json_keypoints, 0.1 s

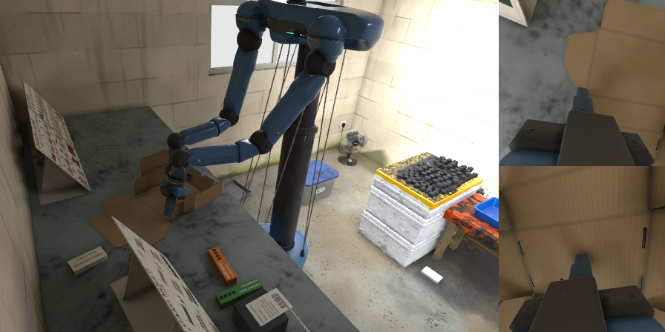R 527 -89 857, 13 21 -97, 26 -95 -17, 0. L 644 81 901, 31 7 -95, 21 -98 0, 0. Base. Camera 1040 1020 1739, -55 -66 -52, -79 60 8
{"right": {"points": [510.7, -114.4, 973.4, 524.1, -79.8, 858.8, 529.4, -98.8, 855.4]}, "left": {"points": [606.6, 73.0, 1014.6, 645.9, 71.5, 900.8, 641.6, 91.0, 900.8]}, "base": [0.0, 0.0, 0.000]}

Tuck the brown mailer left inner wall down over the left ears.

{"right": {"points": [510.3, -114.2, 959.3, 522.6, -77.1, 845.2, 529.2, -100.9, 840.9]}, "left": {"points": [594.9, 69.4, 1015.1, 632.9, 67.8, 900.9, 628.7, 87.3, 900.9]}}
